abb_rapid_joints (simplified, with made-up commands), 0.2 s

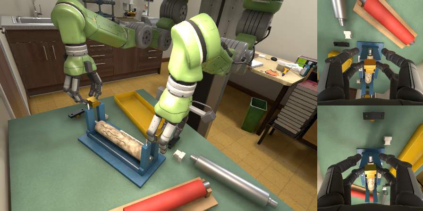R joints -1 42 47 22 130 144 -54, 664 -160 1011, 0 10 -99, -100 -1 0, 39, tips 19 -27 146, 18 28 147, -18 21 147, -18 -20 146. L joints -1 41 54 16 130 143 -51, 658 164 1023, 0 -10 -99, 100 4 0, 52, tips 19 34 147, 18 -34 146, -18 -20 145, -18 20 145. Torso joints 690. Base. Camera 955 312 1336, -72 -43 -54, -57 81 11
T_ROB_R: MoveAbsJ [-1.1,42.3,47.2,21.6,129.6,143.7,-54.0], v10, fine, tool0;
T_ROB_R: g_MoveTo 39.3;
T_ROB_R: Set_thumb [18.6,-27.4,146.2];
T_ROB_R: Set_index [18.4,27.9,146.8];
T_ROB_R: Set_middle [-18.4,20.8,146.6];
T_ROB_R: Set_ring [-18.4,-19.7,146.2];
T_ROB_L: MoveAbsJ [-0.9,40.9,54.1,16.0,129.9,143.0,-50.6], v10, fine, tool0;
T_ROB_L: g_MoveTo 51.6;
T_ROB_L: Set_thumb [18.6,33.8,146.9];
T_ROB_L: Set_index [18.4,-33.9,146.3];
T_ROB_L: Set_middle [-18.4,-20.3,144.6];
T_ROB_L: Set_ring [-18.4,20.2,144.6];
Set_torso [690.4];
Set_base [0.0,0.0,0.0];

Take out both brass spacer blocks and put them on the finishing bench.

T_ROB_R: MoveAbsJ [-0.6,43.5,48.6,19.7,128.5,145.3,-55.6], v80, fine, tool0;
T_ROB_R: g_MoveTo 39.1;
T_ROB_R: Set_thumb [18.6,-27.6,146.2];
T_ROB_R: Set_index [18.4,27.1,146.6];
T_ROB_R: Set_middle [-18.4,0.2,139.4];
T_ROB_R: Set_ring [-18.4,-0.1,138.3];
T_ROB_L: MoveAbsJ [-0.7,32.9,63.8,17.5,125.1,148.5,-45.7], v200, fine, tool0;
T_ROB_L: g_MoveTo 51.8;
T_ROB_L: Set_index [18.4,-34.2,146.4];
T_ROB_L: Set_middle [-18.4,-0.5,136.7];
T_ROB_L: Set_ring [-18.4,0.6,136.7];
Set_base [0.0,0.1,0.0];
